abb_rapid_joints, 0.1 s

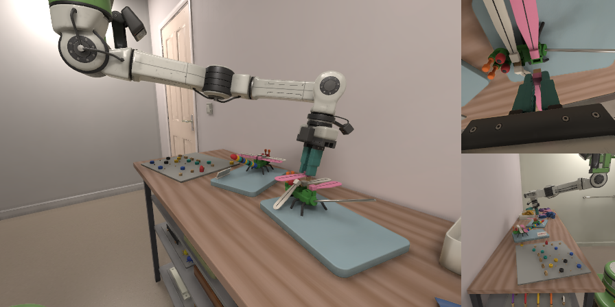R joints 15 78 84 40 -86 -93 137, 792 -405 143, -21 5 -98, -20 -98 0, 15. Torso joints 517. Base. Camera 306 -750 325, 54 81 -23, 83 -55 -1
MoveAbsJ [15.3,77.9,84.3,39.5,-86.1,-93.4,137.2], vmax, fine, tool0;
g_MoveTo 14.8;
Set_torso [516.8];
Set_base [0.0,0.0,0.0];

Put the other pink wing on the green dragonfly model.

MoveAbsJ [14.9,78.0,86.9,39.9,-88.0,-91.4,137.1], vmax, fine, tool0;
g_MoveTo 10.9;
